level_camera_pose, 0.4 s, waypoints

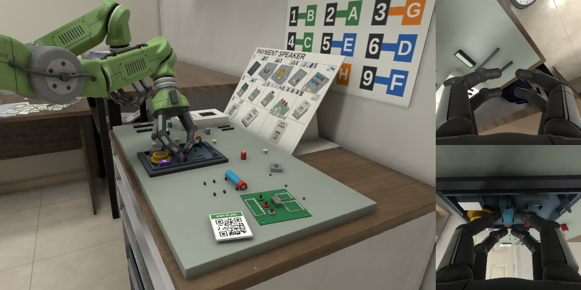R -92 275 672, 24 84 -48, 89 0 45, 21, tips 18 -18 145, 18 18 146, -18 12 146, -18 -9 147. L -266 219 908, 6 98 18, -95 0 32, 20, tips 18 18 131, 18 -18 131, -18 -18 130, -18 18 131. Base. Camera 1184, 0 36 93, 100 -1 0
R477569418524584452589500545021t500500500i500500500m500500500r500500500 L433555477506598518405500532020t500500500i500500500m500500500r500500500 B500500500

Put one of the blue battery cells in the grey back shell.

R479563416524585452589500545023t500496501i500499499m500504500r500496500 Li500499500
